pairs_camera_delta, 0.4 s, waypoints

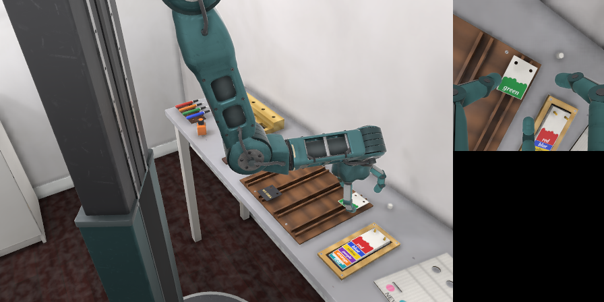R 351 112 991, 36 69 63, 47 44 -76, 83, tips 0 -50 153, 43 25 152, -43 25 152. Base. Camera 752, -5 -81 -58

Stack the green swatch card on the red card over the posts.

position x=-1 y=-5 z=+6 rotation rx=+0.2 ry=-0.1 rz=+0.0 grip=+1 thumb thumb_x=+0 thumb_y=+0 thumb_z=+0 index index_x=+0 index_y=+0 index_z=+0 middle middle_x=+0 middle_y=+1 middle_z=+0 | base forward=+0 left=+0 turn_left=-0.1
